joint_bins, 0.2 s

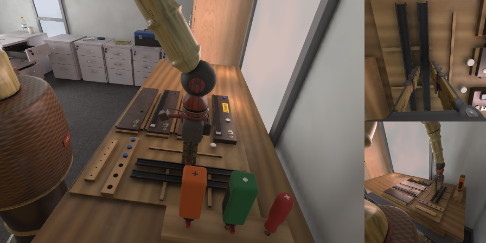R joints 19 34 29 82 0 35 -3, 615 -199 44, 0 0 -100, 28 96 0, 32. Torso joints 278. Base. Camera 494 -615 487, 18 81 -55, 98 -17 6

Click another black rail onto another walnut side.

128 128 128 128 128 128 128 27 128 128 128 128
